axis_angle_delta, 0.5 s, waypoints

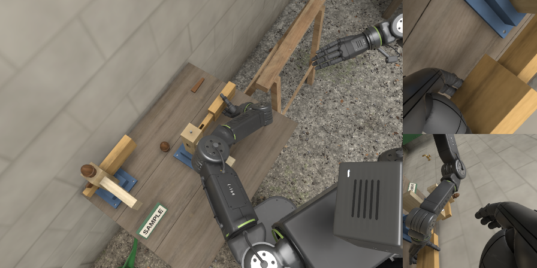R 433 -291 406, 37 41 -83, -3 90 43, 81, tips 12 -22 96, 17 101 97, 3 100 99, -11 101 95, -24 98 78. L 602 -20 152, 96 28 -5, 7 -6 100, 81, tips 11 8 104, 17 -88 103, -1 -84 110, -19 -82 102, -27 -95 81. Base. Camera 169 267 1147, 34 -14 -93, -51 -86 -6

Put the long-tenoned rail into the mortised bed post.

right position: 0.0 0.0 0.0; thumb: 0.0 0.0 0.0; index: 0.0 0.0 -0.1; middle: 0.0 0.0 0.0; ring: 0.0 0.0 0.0; little: 0.0 0.0 0.0
left position: -0.6 1.3 0.0; rotation: 0.74 0.15 0.66 0.2; gripper: 6.6; thumb: -0.3 -3.0 0.3; index: 0.1 1.1 0.3; middle: 0.1 0.9 0.1; ring: 0.0 1.8 0.0; little: 0.4 -0.1 -0.1
base: 0.0 0.0 0.0
